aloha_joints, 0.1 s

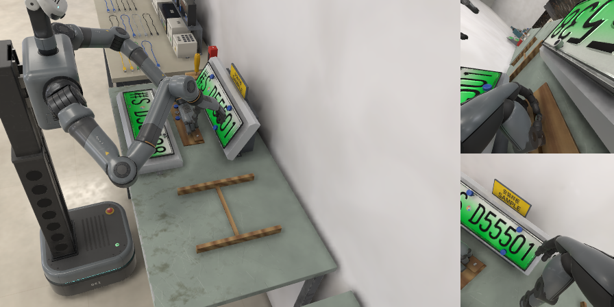R joints 26 56 -11 126 50 -90 44, 560 -250 266, 1 9 -100, 100 1 1, 80, tips 17 -2 124, 28 95 125, 6 95 125, -17 95 121. L joints 61 42 -80 94 82 -31 -31, 565 -25 12, 17 -6 -98, -6 99 -8, 5, tips 17 -30 107, 25 -59 108, 6 -44 71, -13 -40 63. Torso joints 720. Base. Camera 129 -1348 1209, 33 65 -69, 92 -37 9
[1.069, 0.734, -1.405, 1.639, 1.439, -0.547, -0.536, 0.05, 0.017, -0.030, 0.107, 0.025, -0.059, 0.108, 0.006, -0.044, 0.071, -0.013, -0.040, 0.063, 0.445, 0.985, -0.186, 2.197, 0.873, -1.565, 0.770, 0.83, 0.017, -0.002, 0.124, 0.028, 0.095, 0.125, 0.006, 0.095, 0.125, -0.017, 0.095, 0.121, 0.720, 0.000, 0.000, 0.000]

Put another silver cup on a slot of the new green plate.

[1.069, 0.734, -1.405, 1.638, 1.440, -0.546, -0.538, 0.00, 0.017, -0.033, 0.106, 0.025, -0.055, 0.107, 0.006, -0.044, 0.068, -0.013, -0.040, 0.060, 0.446, 0.985, -0.186, 2.196, 0.873, -1.564, 0.769, 0.83, 0.017, -0.002, 0.124, 0.028, 0.095, 0.125, 0.006, 0.095, 0.125, -0.016, 0.095, 0.121, 0.720, 0.000, 0.000, 0.000]
